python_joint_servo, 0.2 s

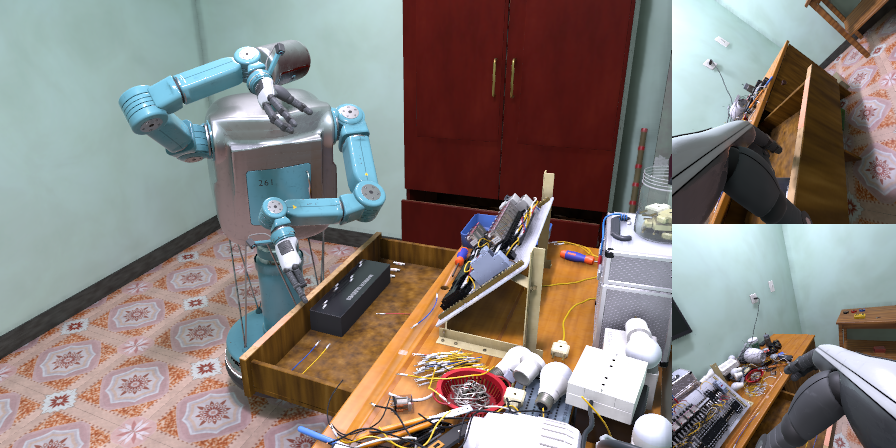R joints 137 25 -72 117 -109 94 -34, 506 4 1166, 42 68 -59, 83 -56 -5, 96, tips 15 -12 123, 21 106 124, 4 106 125. L joints 72 -1 -81 91 4 -102 68, 553 -40 733, 20 27 -94, -98 8 -19, 70, tips 15 12 123, 15 -103 125, 6 -43 75. Torso joints 149. Camera 1835 -294 1466, -89 25 -39, 29 96 -6
right.servo_j([2.397, 0.444, -1.252, 2.046, -1.910, 1.633, -0.588])
right.gripper.move(0.096)
right.move_thumb(0.015, -0.012, 0.123)
right.move_index(0.021, 0.106, 0.124)
right.move_middle(0.004, 0.106, 0.125)
left.servo_j([1.248, -0.021, -1.410, 1.585, 0.065, -1.787, 1.184])
left.gripper.move(0.070)
left.move_thumb(0.015, 0.012, 0.123)
left.move_index(0.015, -0.103, 0.125)
left.move_middle(0.006, -0.043, 0.075)
torso.move(0.149)

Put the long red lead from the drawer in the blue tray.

left.servo_j([1.255, -0.005, -1.397, 1.604, 0.085, -1.787, 1.166])
left.gripper.move(0.064)
left.move_thumb(0.015, 0.007, 0.124)
left.move_index(0.015, -0.095, 0.126)
